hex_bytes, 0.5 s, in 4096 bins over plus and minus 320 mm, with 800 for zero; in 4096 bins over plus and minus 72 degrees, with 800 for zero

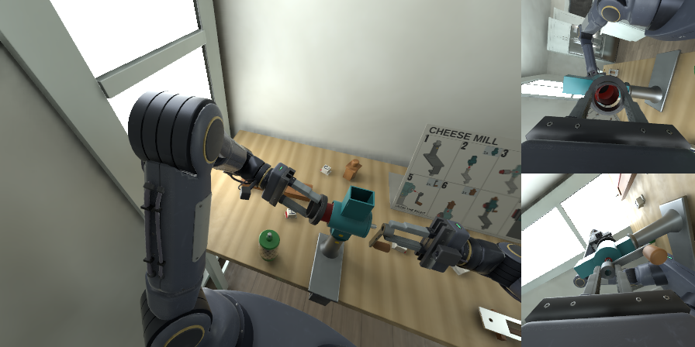R 306 450 229, -94 0 34, -14 92 -38, 25. L 123 444 298, 83 20 -52, -24 97 -1, 57. Base. Camera 1521, 0 74 68, 100 0 0

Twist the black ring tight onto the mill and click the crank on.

800800800800800800FFF7EE813838815804804918800800800
